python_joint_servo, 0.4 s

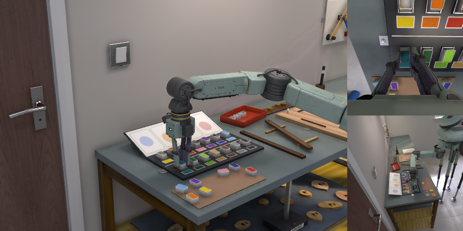R joints -15 104 -91 70 -77 93 80, 619 477 32, 0 0 -100, 9 -100 0, 21. Torso joints 557. Base. Camera -502 1251 685, 78 -52 -34, -56 -83 -1
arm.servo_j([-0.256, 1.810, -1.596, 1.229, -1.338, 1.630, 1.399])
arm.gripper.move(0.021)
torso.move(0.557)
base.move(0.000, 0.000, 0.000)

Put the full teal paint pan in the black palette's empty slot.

arm.servo_j([-0.254, 1.803, -1.600, 1.235, -1.343, 1.622, 1.402])
arm.gripper.move(0.011)
